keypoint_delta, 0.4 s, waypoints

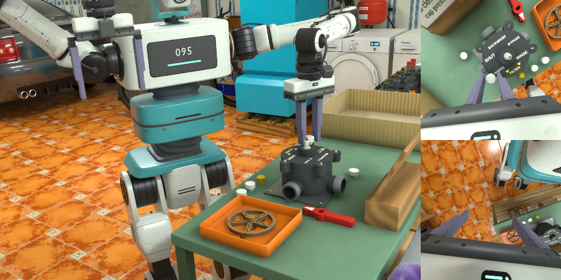R -247 221 1021, 0 100 0, 92 0 40, 128. L 235 415 1119, 0 100 0, -90 0 -44, 35. Camera 528, -2 34 94, 100 7 0

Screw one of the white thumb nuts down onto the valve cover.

R500500500 L500500500537499471462499530
